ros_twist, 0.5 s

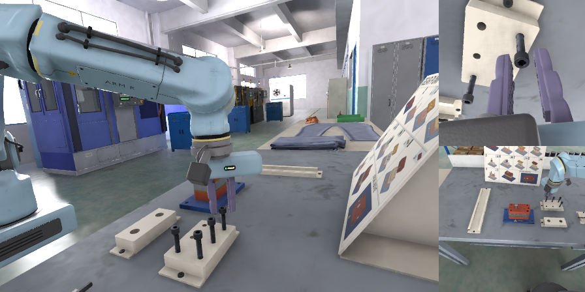R 149 -602 68, 0 0 -100, 50 -87 0, 19. Camera -171 -785 237, 87 46 -18, 45 -89 -8

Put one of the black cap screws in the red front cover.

twist: {linear: {x: 0.001, y: -0.004, z: -0.001}, angular: {x: 0.00, y: 0.00, z: 0.00}}
gripper: {position: 0.000}
